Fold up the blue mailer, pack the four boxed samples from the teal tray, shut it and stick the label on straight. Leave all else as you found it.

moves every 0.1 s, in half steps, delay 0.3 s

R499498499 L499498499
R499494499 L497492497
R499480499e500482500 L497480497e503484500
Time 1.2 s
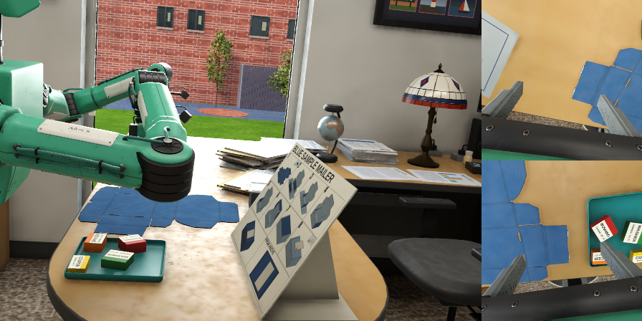C513 R448584568500600500517500401110e470557482 L433586697500600500516500401110e349569712

R497462497e500466500 L497462497e503468500
R497448497e500454500 L499448499e506460500
R499450496e501456501 L497448497e507462499
R500454497e500458500 L499454499e504462499
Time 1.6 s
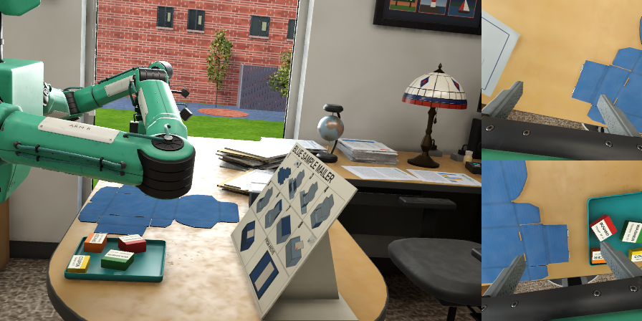C513 R448579568500600499517500401110e470553482 L433582697500600500516500401110e349565712

R499456499e500458500 L499456499e503460500
R499460499e500462500 L497458497e503462500
R499468499e500468500 L497466497e501466499
Re499480499 L499482499e499476499
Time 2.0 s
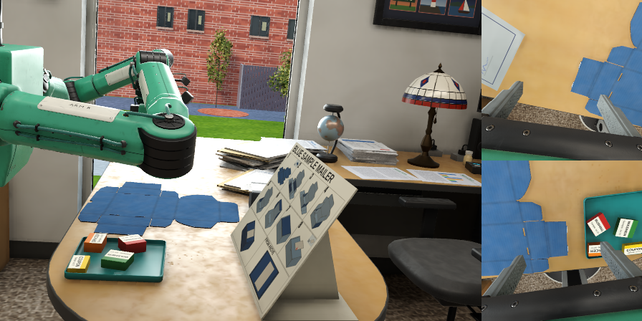C513 R448570568500600500517500401110e470544482 L433572697500600500516500401110e350556712

L499494499
hold
hold
hold
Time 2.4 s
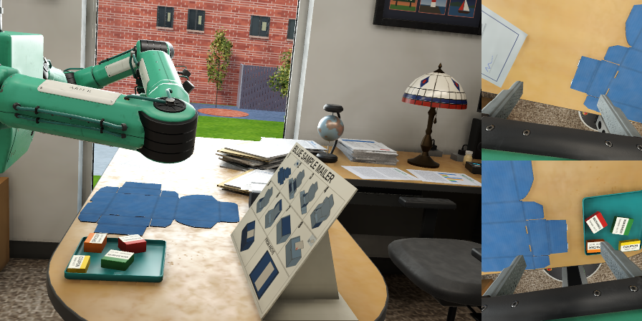C513 R448566568500600499517500401110e470539482 L433568697500600500516500401110e349551712

R497496497
B497504500
B492511500
B485520500
B478528501
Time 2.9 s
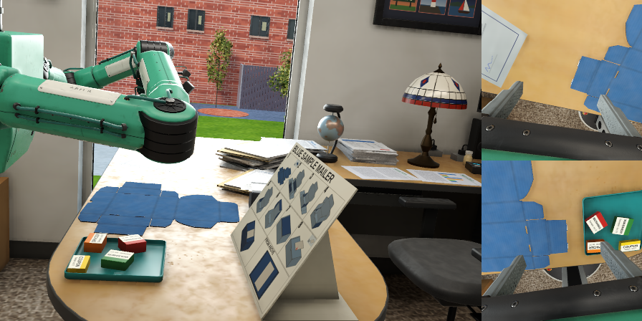C513 R448566568500600500517500401110e469539482 L433568697500600500516500401110e349551712

B472536501
B468543501
B464548501
B460552501
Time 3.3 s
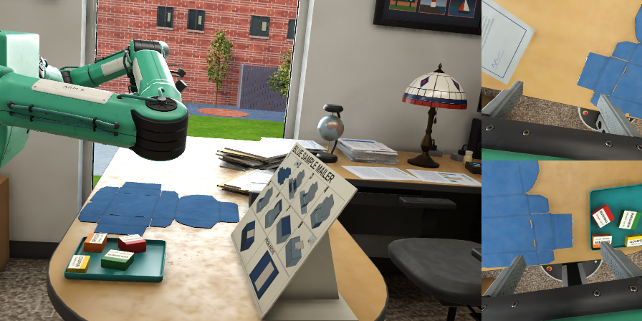C513 R440566576500600500517500401110e459539492 L424568705499600500516500401110e338550722

B458554501
B458556502
B458555502
B459554501
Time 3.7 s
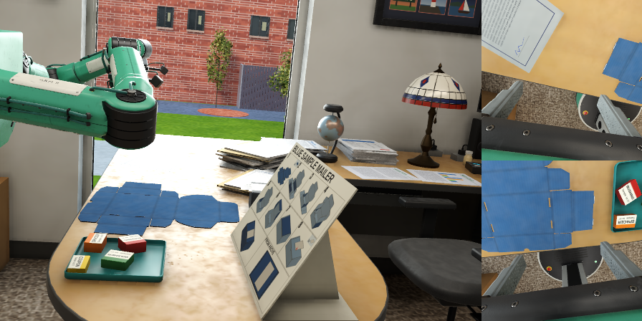C513 R421566594500600499517500401110e440539511 L405568723499600500516500401110e318550740

B462550501
B465546501
B470539501
B475532501
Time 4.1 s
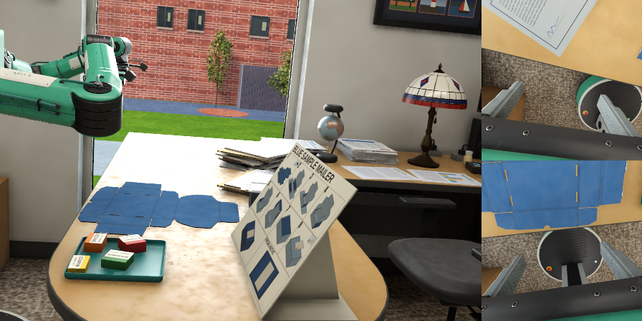C513 R400566614500600499518499402110e420539530 L383568743500600500517500401110e298551759

B481525501
B488517501
B495507500
hold
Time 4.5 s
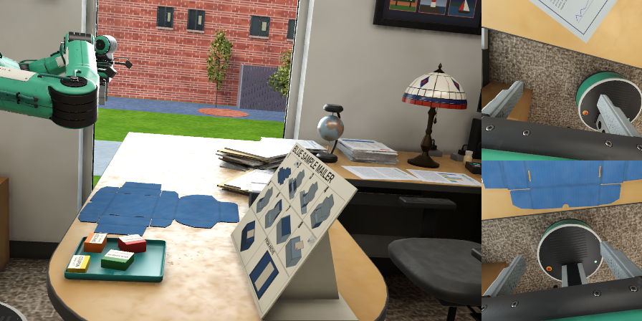C513 R385566627500600499518499402110e407539542 L369568757500600500517500401110e284551771

hold
hold
hold
hold
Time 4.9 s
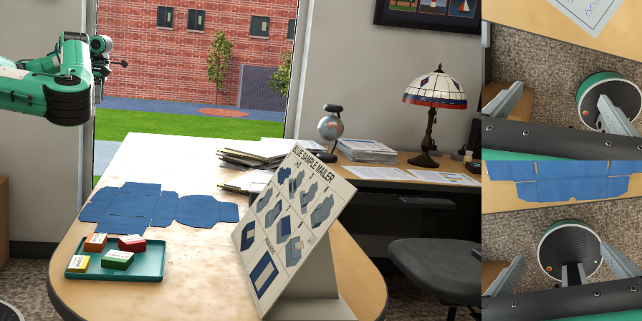C513 R383566629500600500518500402110e405539544 L366568759500600500517500401110e283551773

hold
hold
hold
hold
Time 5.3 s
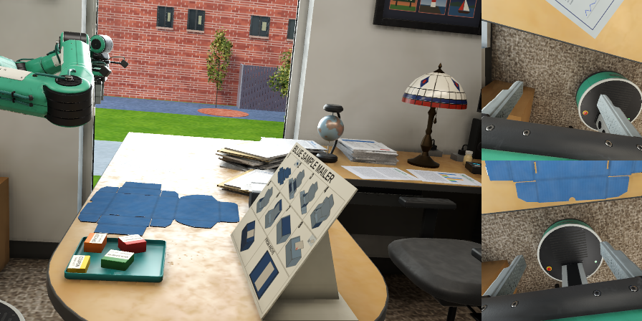C513 R383566630500600499518499402110e405539544 L366568759500600500517500401110e282551773

hold
R507510479500502500460e498480469 L510508465500502500460e517498500
R516522456500502500460e494458436 L525520428500502500460e534496501
R527532435500504500460e487444412 L538526399500504500460e554504498
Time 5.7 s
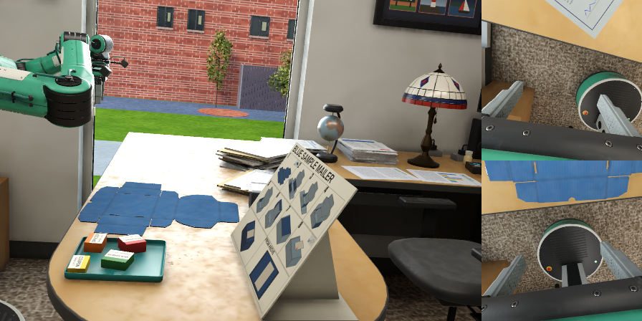C513 R383566630500600499518500402110e405539544 L366568759500600500517500401110e282551773

R532536427500504500460e482460406 L543530386501504499460e571510493
R535540421500504500460e475492408 L546534381500504500460e584510489
R535542421501504501465 L547536379499504499460e587504486
R535542419500506500500 L549536381499506499473e589498483
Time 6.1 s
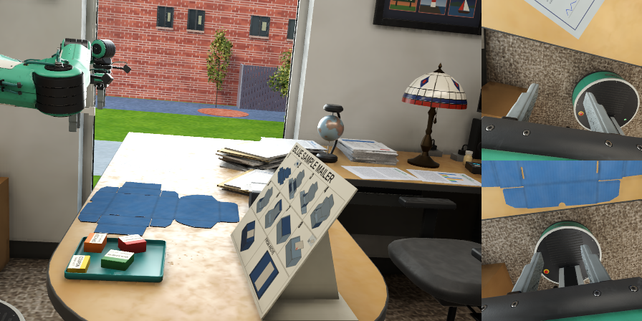C513 R389572618500600499515499401035e403530528 L374574741499600500515500401047e293551772

R535542419500506500500 L547534379e597498476
R535544419500506500500 L546534381499504499500e601504466
R537544420500506500500 L546534381499504499500e605510456
R537542420 L546534381500506500500e605508451
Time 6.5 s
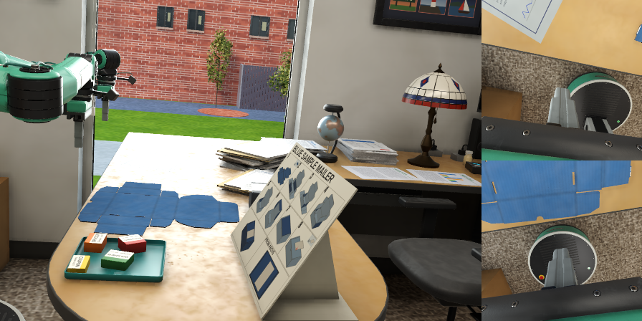C513 R397581602500600500512500401000e397534509 L384581716499600500511500401000e311551769

R535544421501504499500 L547536379e606518439
R532552427501504499500 L546534381499504499500e600524431
R526566438500504500500e461538457 L543540383499504499500
R518574461499504499500 L538556399499504499500
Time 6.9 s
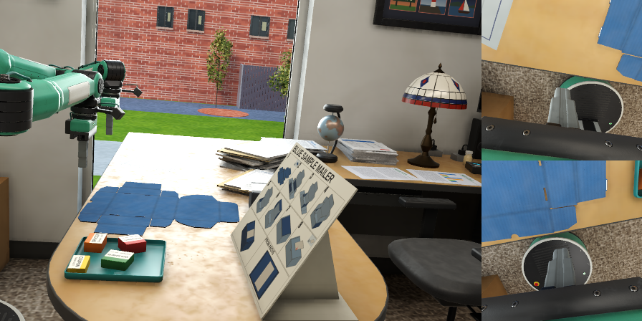C513 R405591585500600500508500400000e387538494 L394589692499600501508501400000e333553759

R507578482 L532578418499504499500
R501570496 L518590455
R497560500500500500500 L506590483
R497544503 L497576500
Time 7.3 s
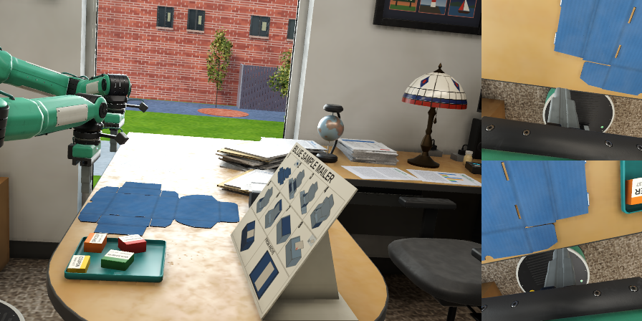C513 R409608576500600500506500400000e381546488 L403603669499600500505500400000e349561745

R497532503 L497556503
R499518501 L497528503
L499508501
hold
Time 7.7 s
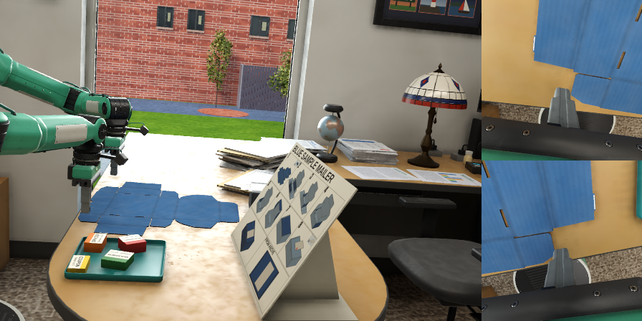C513 R409617576500600500506500400000e381550488 L404617668500600500505500400000e348568742

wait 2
R497498500
R497496500 L497496500
hold
R497496500
hold
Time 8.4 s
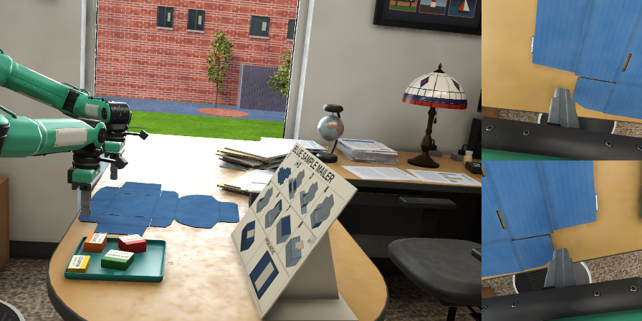C513 R409618576500600500506500400000e381551488 L404618668500600500505500400000e347569742

hold
R500512497 L497512497
R501524496 L497524491
R500528497 L497530491
R499522501 L497522494
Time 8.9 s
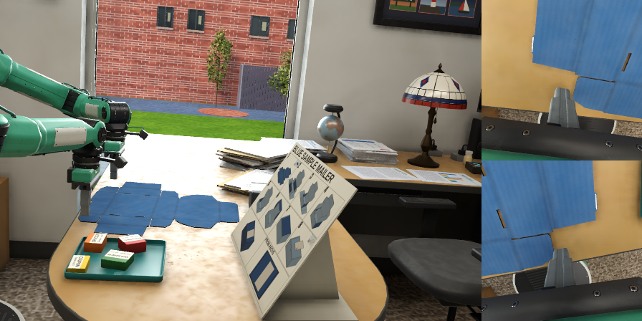C513 R409618576500600500506500400000e380551488 L404618668500600500505500400000e347569742

R498514507 L497514494501500499500
R498504513 L499504490
R498498513 L499498487500500500500
R498496510 L499498487
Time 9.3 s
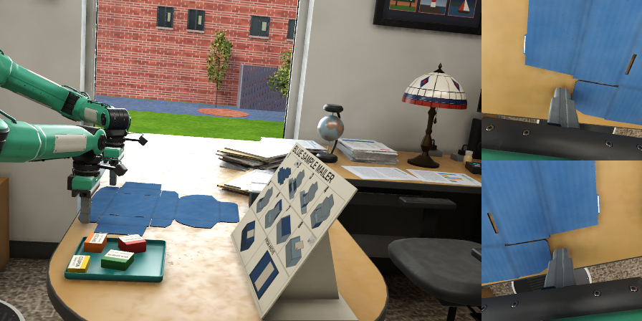C513 R409623575500600500506500400000e380553489 L403624667500600500505500400000e347572741

R498490507 L500492492
R497484508 L499486493
R497480508 L497480491
R497480511 L497480494
